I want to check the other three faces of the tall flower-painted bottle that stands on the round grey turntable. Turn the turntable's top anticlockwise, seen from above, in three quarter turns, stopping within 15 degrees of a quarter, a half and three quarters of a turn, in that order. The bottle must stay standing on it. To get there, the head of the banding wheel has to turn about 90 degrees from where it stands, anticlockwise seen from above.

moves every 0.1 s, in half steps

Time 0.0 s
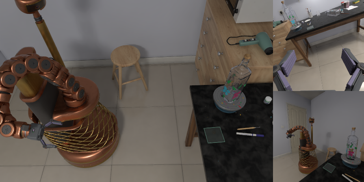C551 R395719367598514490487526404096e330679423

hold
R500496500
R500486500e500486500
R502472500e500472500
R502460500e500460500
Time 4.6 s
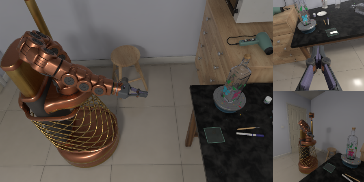C551 R498711415594533496491513401000e392653423

R598526544495500505500
R600522542495500503500
R600522542495500503500
R600528544497500504500
R599526546495500503500
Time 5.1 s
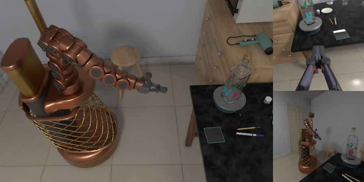C551 R524719426593538496492510401000e424652436

R599524546495500503500
R599526548495498505500
R599524546
R599526546497500504500
R600524544497500504500
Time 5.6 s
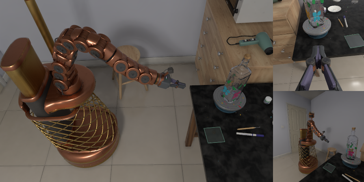C551 R549726438591542497494506400000e449659447

R599528546495500505500
R599526546495500503500
R601526549495498503500
R584518539
R560516527498500502500
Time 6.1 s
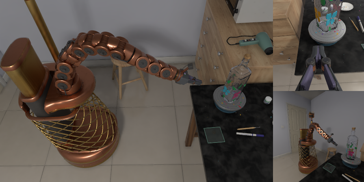C551 R572734449588547498496503400000e468671455

R542506514
R542506505
R542504503498502500500
R539506509498500502500
R535508508
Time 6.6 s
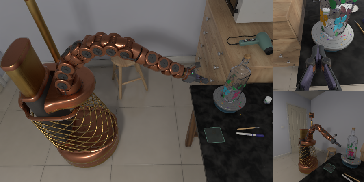C551 R583737453588547497496502400000e477676462

R531506508500500502500
R529504509
R527504507
R529506507500500502500
R531504508e520524504
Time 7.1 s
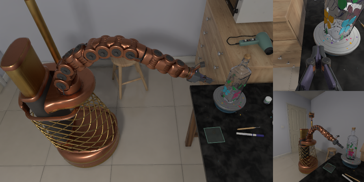C551 R590740456587549497496501400000e482681465

R533506510500498502500e520530504
R535512506
R535502506498500500500
hold
hold
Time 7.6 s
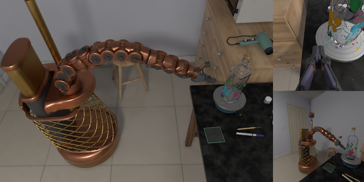C551 R596743458587550497497500400000e487688465

hold
R502498498
R502500498
R509502497
R518506493
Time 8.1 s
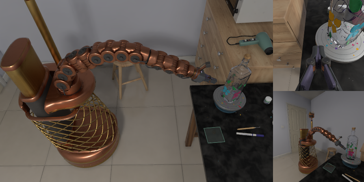C551 R597743457587549497497500400000e487688465

R528516489
R533526488
R530536489
R522540492
R513536496
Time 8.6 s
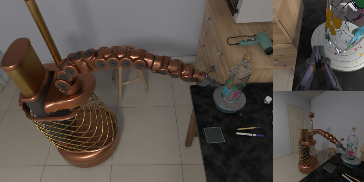C551 R604749454587550497497500400000e493700464

R506528499
R502514500
hold
hold
R492506497
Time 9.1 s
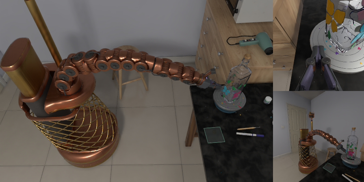C551 R605753454587549497497500400000e493703464

R488506490
R479506482
R476506473
R472506464
R473506459
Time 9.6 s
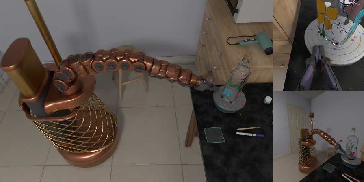C551 R600753450587549497496500400000e490699458

R478506453
R484506452
R490506452
R497506451500500502500
R503506452
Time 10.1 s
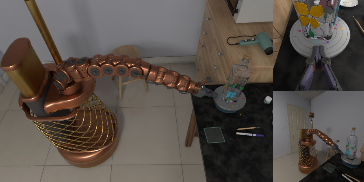C551 R596752438587549497497500400000e486699448

R508506453
R512506455
R515506464
R513506472
R510506479
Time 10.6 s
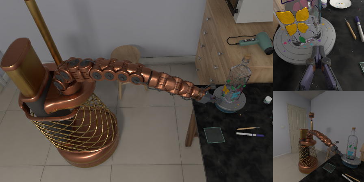C551 R599752428587549497497500400000e488704442

hold
R501506496
hold
hold
R498496500
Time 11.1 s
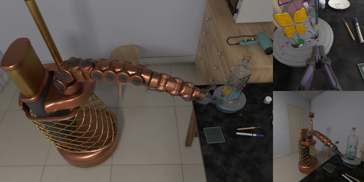C551 R600752426587549497497500400000e489705441

R498488500
R500476498
R499472504
R487476518
R471484537
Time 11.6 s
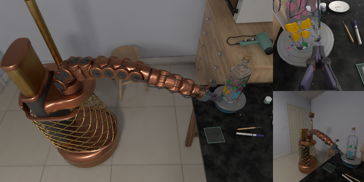C551 R598747429587549497497500400000e488699443

R467492559
R475496573
R494500578
R514504572
R525508563
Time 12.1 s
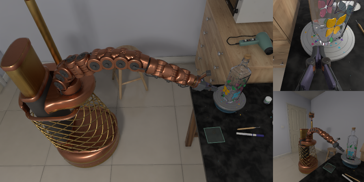C551 R596746447587549497497500400000e486692455

R530510548
R532516536
R532516526
R529508517
R521506510
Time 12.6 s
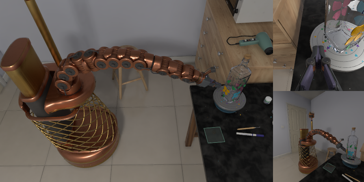C551 R604749454587550497497500400000e492699463

hold
R502502500
hold
hold
R500512500
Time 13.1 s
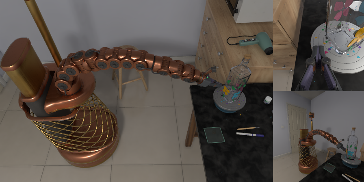C551 R605749454587550497497500400000e493701464

R500520500
R500522500
R498514500
R493508495
R486506489
